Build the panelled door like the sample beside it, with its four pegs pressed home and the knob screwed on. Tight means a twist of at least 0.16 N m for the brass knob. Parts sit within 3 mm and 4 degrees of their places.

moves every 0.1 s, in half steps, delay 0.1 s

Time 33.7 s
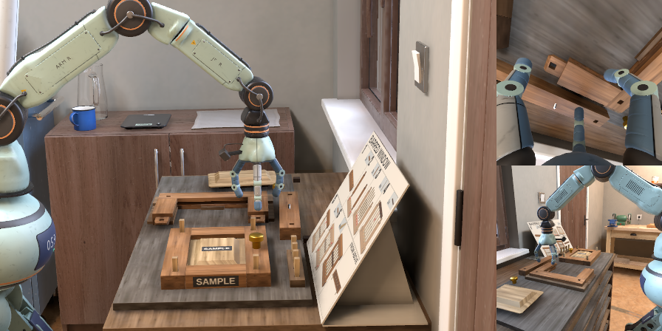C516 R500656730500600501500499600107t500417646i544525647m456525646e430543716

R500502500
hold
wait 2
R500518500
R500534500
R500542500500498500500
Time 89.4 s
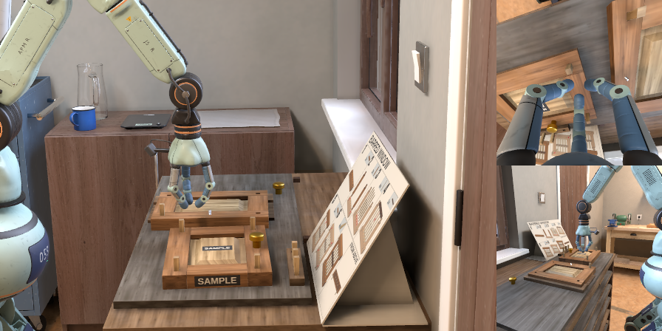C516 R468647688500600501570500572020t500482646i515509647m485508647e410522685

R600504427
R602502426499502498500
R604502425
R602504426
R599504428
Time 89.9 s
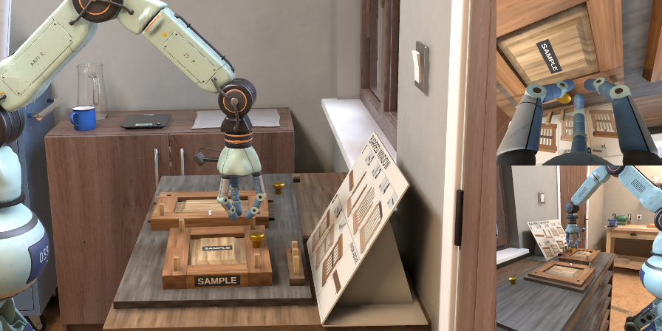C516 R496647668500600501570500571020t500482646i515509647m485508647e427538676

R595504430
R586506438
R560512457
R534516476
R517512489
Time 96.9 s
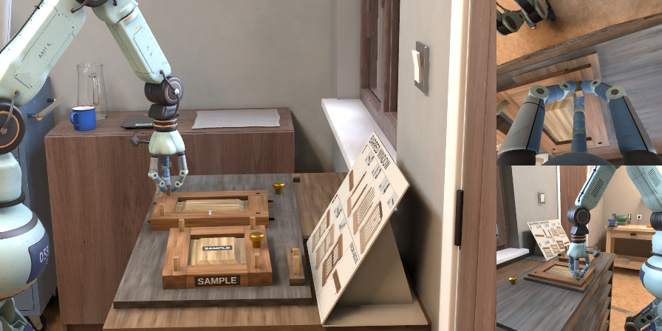C516 R442657758500600500572500569009t500486646i511506646m490506646e406526719

R500500500t500507497m506495497
Rt500505498i495496497m504497498
Rt500502499i498499499m502499499
Rt500499500i501501500m499501500
Rt500497500i503501500m498502500
Ri502501500
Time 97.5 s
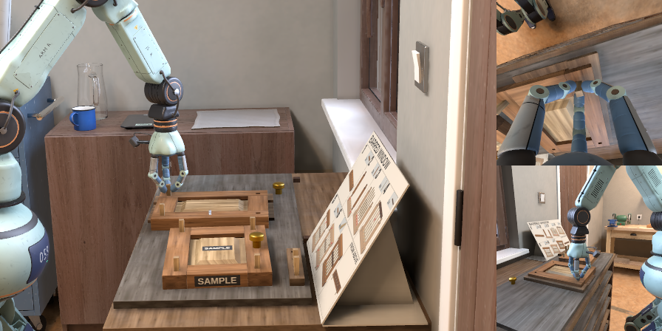C516 R442657758500600500572500569011t500485646i511506646m489506646e406526719

hold
R500498500i502501500m498501500
R500484500i502502500m497501500
R501472502t500499500
R511472510m498501501
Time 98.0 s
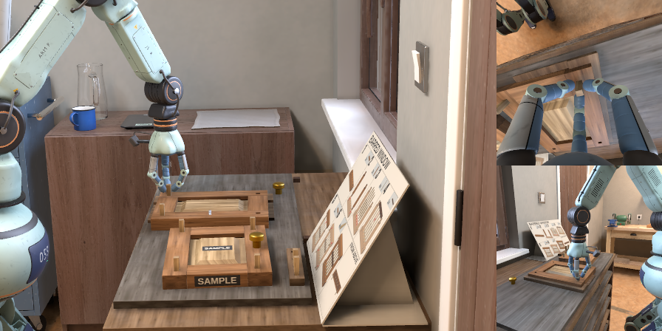C516 R442655758500600500572500569017t500483646i514508646m486508646e405525717

R518482517t500499501
R517498515
R511510510
R506518506
R505526504
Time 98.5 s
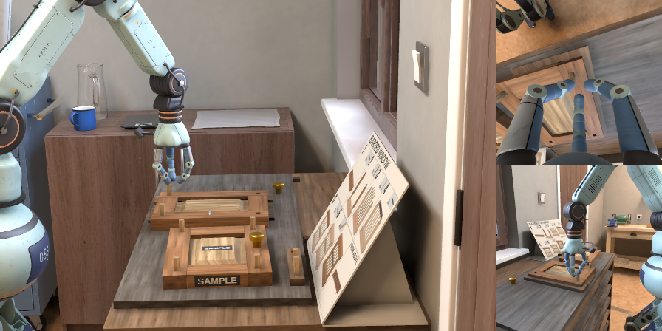C516 R446652761500600500572500569019t500483646i515509646m484509647e406526719

R506534506
R508540505
R509540506t500499502
hold
Rt500498504
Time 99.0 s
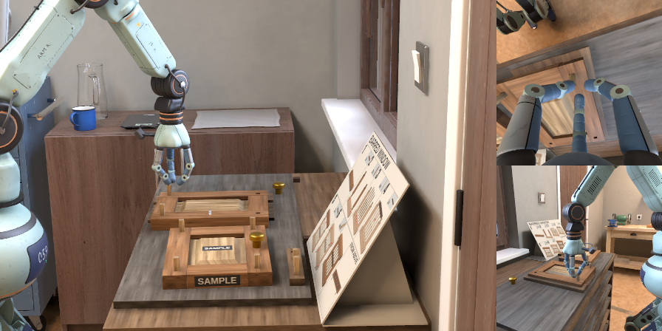C516 R445653761499600499572502569019t500483644i515509646m484509647e407527720

Rt500498505
R509534506
R509516506
R511498502t500497505
R521482477
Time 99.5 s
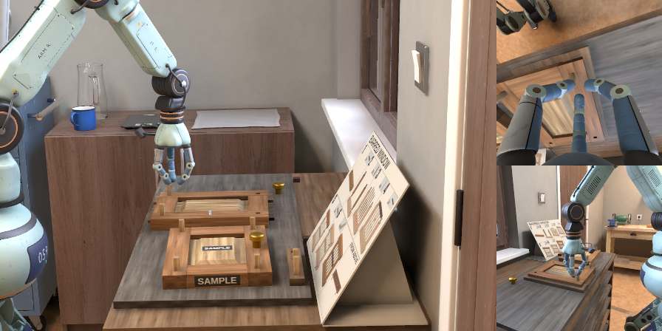C516 R446652762498600499572502569021t500481648i515509646m484509647e406527719

R534472445
R547474418t500502498
R555490404t500502497
R561500398
R561502398500498500500
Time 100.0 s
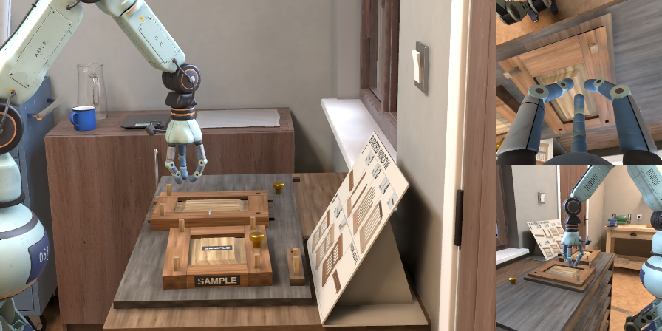C516 R458648743500600501572500569020t500482647i515509646m484509647e408524707

R561500395
R560500393
R560500396
R561500395
R561500395499498498500
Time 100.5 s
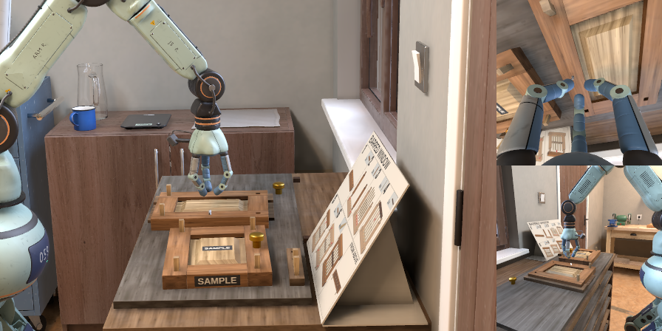C516 R475648715500600501572499570020t500482647i515509646m484509647e415526696

R560502396
R561500398
R561500395
R561500395
R561502395
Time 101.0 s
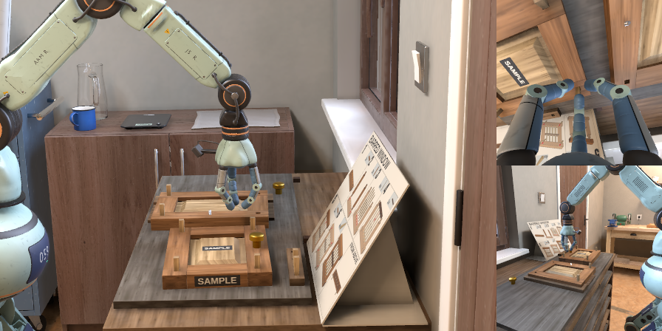C516 R492648687500600501571499570020t500482647i515509646m484509647e424534684

R561502395
R561502398
R561500395499498498500
R561500398
R555502404
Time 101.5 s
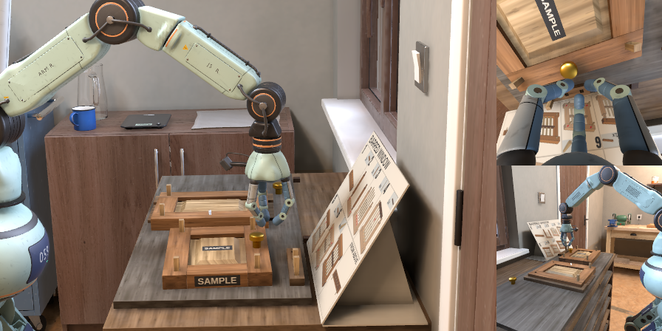C516 R509648659500600501570499571020t500482647i515509646m484509647e434548671

R550504414
R537510439
R520516468
R509512485
R505506492
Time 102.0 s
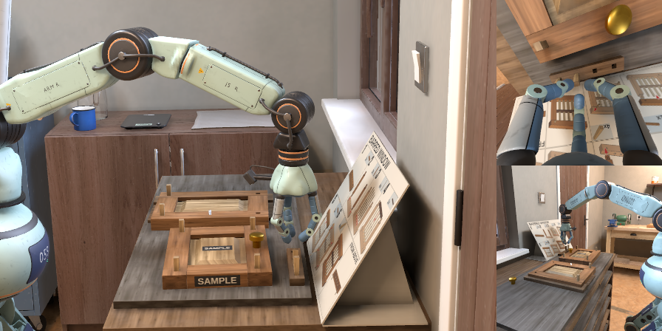C516 R519650642500600501570499571020t500482647i515509646m484509647e439561664

hold
hold
hold
hold
hold
R500516500
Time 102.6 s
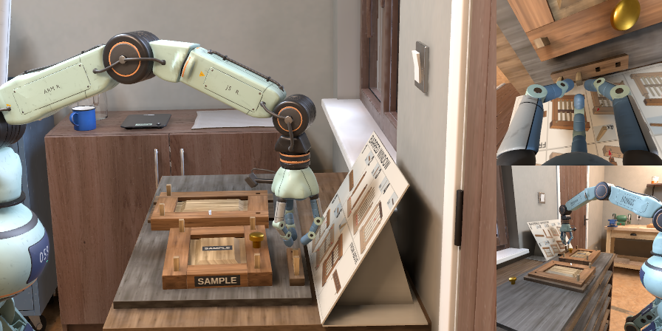C516 R519651642500600501570499571020t500482647i515509646m484509647e439562663

R500530500
R500536500
R500530500
R498518501
R498508501
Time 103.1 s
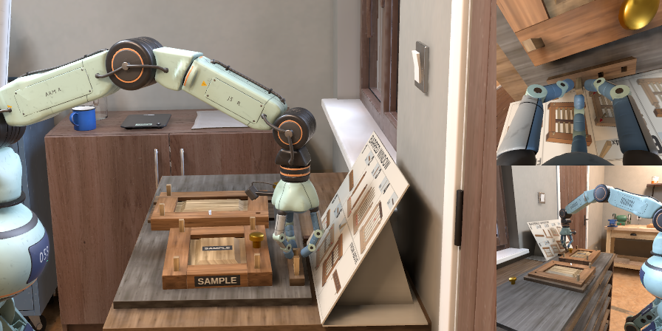C516 R519658642500600501570499571020t500482647i515509646m484509647e440565663

hold
R500500500
Rt500506500i497498501m505497500
hold
Ri496497500
Rt500504498i496497498m504498498
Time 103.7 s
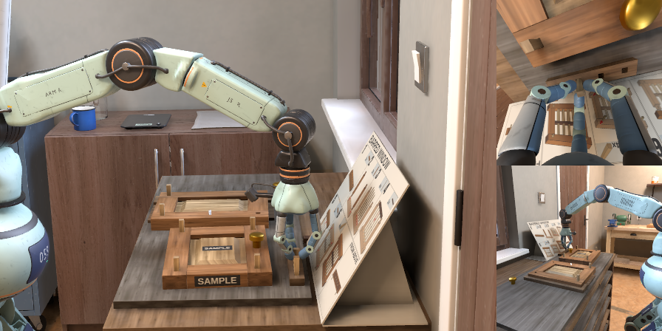C516 R519658642500600501570499571012t500487647i513508647m488507647e441565663

Rt500506497i492495496m508496496
Rt500506497
R500496500t500506497i492496496m508495496
R500478500
R500456500
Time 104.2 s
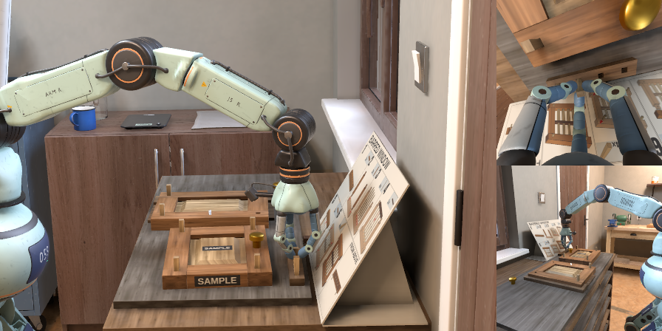C516 R519656642500600501570499571009t500488646i511507647m489506646e440564663

R499432503
R498418511t500506497i492495496
R490436544t500505497i494496496m506496496
R483462582t500504498i495496497m505497497
R477484605
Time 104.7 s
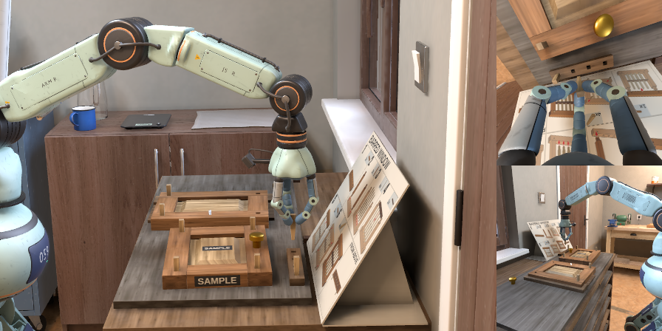C516 R517641648501600501570499571009t500488646i511507646m489506646e437555666

R472494620t500505498m505496497
R470500621i494496497m506496497
R471500623t500506497i493496496
R473500619t500507497m507496496
R473500619
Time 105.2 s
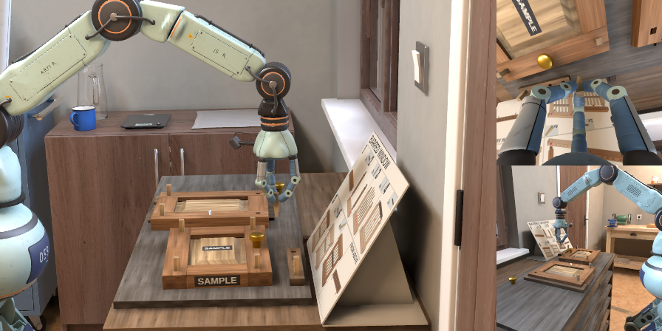C516 R509640684501600500571499571009t500488646i511507646m489506646e429540684

R473500619m508495496
R472500620i493495496
R475502613i492495496
R478506599m508495495
R486516563t500507496
